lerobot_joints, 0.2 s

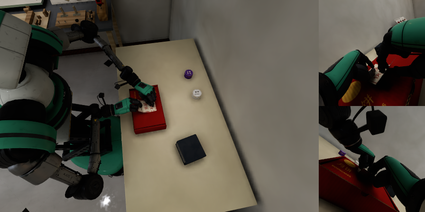R joints 33 33 -81 126 -53 -82 82, 420 -2 97, 74 3 -67, 67 6 74, 0, tips 15 40 123, 24 52 125, 7 51 125, -10 43 55, -22 42 51. L joints 60 53 -82 113 9 -12 69, 484 1 78, 22 -55 -81, -68 51 -53, 0, tips 16 -44 120, 15 -61 125, 6 -43 74, -10 -40 66, -21 -39 59. Torso joints 238. Base. Camera 455 -387 854, 9 43 -90, 98 -19 1
{"right_j1.pos": 33.3, "right_j2.pos": 33.1, "right_j3.pos": -81.3, "right_j4.pos": 126.1, "right_j5.pos": -53.3, "right_j6.pos": -82.2, "right_j7.pos": 81.6, "right_grip.pos": 0, "right_thumb_x.pos": 15.0, "right_thumb_y.pos": 39.8, "right_thumb_z.pos": 122.9, "right_index_x.pos": 23.7, "right_index_y.pos": 52.1, "right_index_z.pos": 124.8, "right_middle_x.pos": 6.6, "right_middle_y.pos": 51.3, "right_middle_z.pos": 124.8, "right_ring_x.pos": -9.9, "right_ring_y.pos": 42.8, "right_ring_z.pos": 55.5, "right_little_x.pos": -21.9, "right_little_y.pos": 42.1, "right_little_z.pos": 50.7, "left_j1.pos": 59.5, "left_j2.pos": 53.2, "left_j3.pos": -81.9, "left_j4.pos": 113.1, "left_j5.pos": 9.3, "left_j6.pos": -11.8, "left_j7.pos": 69.4, "left_grip.pos": 0, "left_thumb_x.pos": 15.7, "left_thumb_y.pos": -44.0, "left_thumb_z.pos": 120.4, "left_index_x.pos": 15.5, "left_index_y.pos": -60.9, "left_index_z.pos": 125.4, "left_middle_x.pos": 6.3, "left_middle_y.pos": -43.3, "left_middle_z.pos": 74.2, "left_ring_x.pos": -10.1, "left_ring_y.pos": -40.1, "left_ring_z.pos": 65.9, "left_little_x.pos": -21.1, "left_little_y.pos": -38.8, "left_little_z.pos": 59.4, "t1.pos": 237.8, "forward.pos": 0.0, "left.pos": 0.0, "turn_left.pos": 0.0}

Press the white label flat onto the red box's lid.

{"right_j1.pos": 33.7, "right_j2.pos": 33.1, "right_j3.pos": -80.8, "right_j4.pos": 126.3, "right_j5.pos": -52.5, "right_j6.pos": -82.0, "right_j7.pos": 81.1, "right_grip.pos": 0, "right_thumb_x.pos": 15.0, "right_thumb_y.pos": 39.1, "right_thumb_z.pos": 122.9, "right_index_x.pos": 23.6, "right_index_y.pos": 52.8, "right_index_z.pos": 124.9, "right_middle_x.pos": 6.6, "right_middle_y.pos": 52.0, "right_middle_z.pos": 124.8, "right_ring_x.pos": -10.0, "right_ring_y.pos": 42.6, "right_ring_z.pos": 55.6, "right_little_x.pos": -21.5, "right_little_y.pos": 42.1, "right_little_z.pos": 50.7, "left_j1.pos": 60.2, "left_j2.pos": 52.4, "left_j3.pos": -83.0, "left_j4.pos": 111.2, "left_j5.pos": 10.1, "left_j6.pos": -11.2, "left_j7.pos": 69.2, "left_grip.pos": 22, "left_thumb_x.pos": 13.8, "left_thumb_y.pos": -14.9, "left_thumb_z.pos": 126.4, "left_index_x.pos": 15.3, "left_index_y.pos": -61.1, "left_index_z.pos": 125.5, "left_middle_x.pos": 6.2, "left_middle_y.pos": -43.4, "left_middle_z.pos": 73.8, "left_ring_x.pos": -10.1, "left_ring_y.pos": -40.1, "left_ring_z.pos": 65.9, "left_little_x.pos": -20.7, "left_little_y.pos": -38.8, "left_little_z.pos": 59.4, "t1.pos": 237.3, "forward.pos": -0.1, "left.pos": 0.1, "turn_left.pos": 0.0}
